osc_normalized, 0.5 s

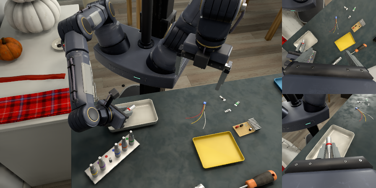R 419 150 900, -74 17 -66, 22 97 0, 19. L 351 358 1126, 0 0 -100, 0 100 0, 110. Camera 803 413 1573, -56 -29 -78, -47 88 1

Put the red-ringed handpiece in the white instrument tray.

[0.001, -0.001, -0.128, 0.008, -0.001, 0.008, 0.73, 0.000, 0.000, 0.000, 0.000, 0.000, 0.000, -1.00]
